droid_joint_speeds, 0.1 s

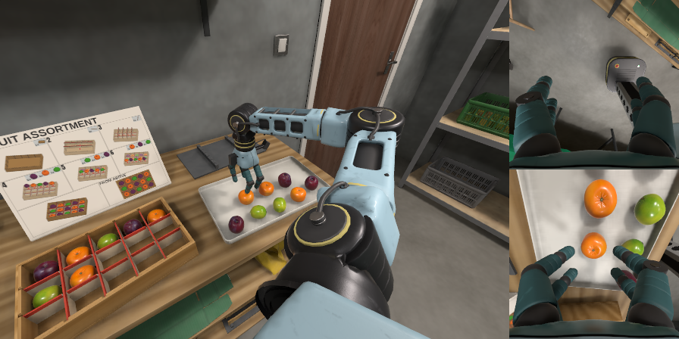R joints 59 99 -66 99 -86 83 25, 363 -534 93, 0 1 -100, -91 42 0, 51, tips 19 -34 130, 19 34 131, -19 34 131, -19 -34 131. L joints 28 119 -6 119 -55 98 -68, 321 384 297, 0 0 -100, 0 -100 0, 112, tips 19 66 131, 19 -66 131, -19 -66 131, -19 66 131. Torso joints 643. Base. Head -62 38. Camera 92 -77 556, 37 -70 -61, -89 -46 0

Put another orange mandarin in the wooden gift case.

[-0.18, -0.05, -0.19, -0.05, -0.05, -0.36, -0.01, 0.54, 0.000, 0.000, 0.000, 0.000, 0.000, 0.000, 0.000, 0.000, 0.000, 0.000, 0.000, 0.000, 0.01, 0.00, -0.01, 0.00, 0.00, 0.00, 0.00, 0.00, 0.000, 0.000, 0.000, 0.000, 0.000, 0.000, 0.000, 0.000, 0.000, 0.000, 0.000, 0.000, 0.000, 0.000, 0.000, 0.00, 0.00, 0.00]
